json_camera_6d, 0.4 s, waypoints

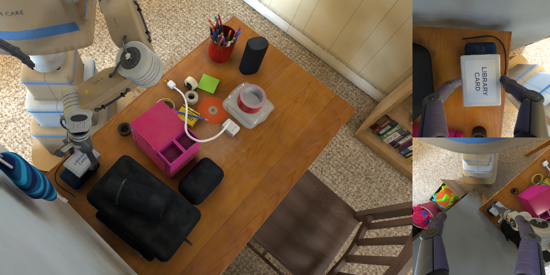R -506 -181 844, -10 38 92, 99 -1 11, 126, tips 0 -74 146, 0 74 147. L -411 71 1142, -24 55 80, -80 -58 16, 68, tips 0 42 145, 0 -42 146. Camera 1189, 10 -38 -92
{"right": {"position": [-0.506, -0.181, 0.844], "rotation": [-0.050, -0.925, 0.377, 0.994, -0.009, 0.110], "gripper": 0.126, "thumb": [0.000, -0.074, 0.146], "index": [0.000, 0.074, 0.147]}, "left": {"position": [-0.411, 0.071, 1.142], "rotation": [-0.545, 0.603, -0.583, -0.803, -0.575, 0.155], "gripper": 0.068, "thumb": [0.000, 0.042, 0.145], "index": [0.000, -0.042, 0.146]}}

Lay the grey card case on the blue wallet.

{"right": {"position": [-0.506, -0.182, 0.844], "rotation": [-0.050, -0.924, 0.378, 0.994, -0.009, 0.109], "gripper": 0.126, "thumb": [0.000, -0.074, 0.146], "index": [0.000, 0.074, 0.147]}, "left": {"position": [-0.429, 0.100, 1.158], "rotation": [-0.549, 0.591, -0.590, -0.798, -0.581, 0.161], "gripper": 0.054, "thumb": [0.000, 0.015, 0.140], "index": [0.000, -0.003, 0.136]}}
